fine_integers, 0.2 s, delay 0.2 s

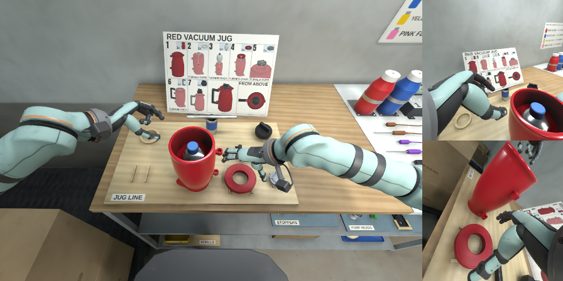R 377 -93 931, 1 3 -100, 50 86 3, 81, tips 13 -23 96, 18 102 96, 4 103 98. L 416 129 1078, 7 -70 -71, -99 4 -15, 27, tips 13 -12 104, 13 -67 105, 6 -37 62. Base. Head 0 48. Camera 108 1 1419, 61 0 -79, 0 -100 0
37743,-9262,93144,8152,30307,526,8060,1288,-2311,9593,1776,10187,9608,354,10251,9754,41581,12877,107827,17103,-18945,8498,2719,1269,-1187,10425,1301,-6652,10495,563,-3682,6190,0,0,0,7,8382

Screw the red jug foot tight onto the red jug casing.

37745,-9193,93109,8160,30275,543,8060,1292,-2334,9582,1769,10208,9597,354,10324,9746,39371,14121,101948,16962,-15997,10553,2734,1215,-1171,10427,1361,-6709,10492,565,-3684,6200,10,3,1,9,8379
